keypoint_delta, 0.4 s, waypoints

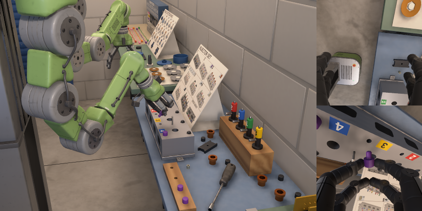R 14 538 1182, 43 83 36, -64 0 77, 13, tips 18 -14 146, 18 15 146, -18 7 143, -18 -7 143. L -177 482 1592, 0 100 0, 96 0 26, 126, tips 18 74 147, 18 -74 147, -18 -74 147, -18 74 147. Base. Camera 682, -1 41 91, 100 2 0

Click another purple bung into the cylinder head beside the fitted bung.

R475526478533450545549450526t500507498i500489496m500497499r500503499 L500500500500500500500500500 B500500500
